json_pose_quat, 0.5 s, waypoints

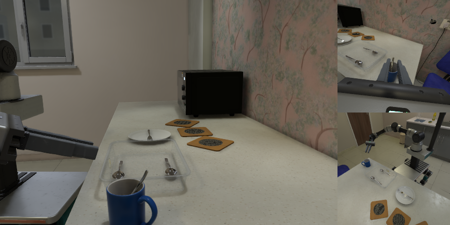R 500 -441 190, 76 53 -37, 57 -82 0, 24. Camera 679 -904 349, -5 98 -19, 100 5 -2
{"arm": {"position": [0.500, -0.441, 0.190], "rotation": [0.165, -0.791, -0.247, -0.535], "gripper": 0.024}}

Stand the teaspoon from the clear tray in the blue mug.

{"done": true}
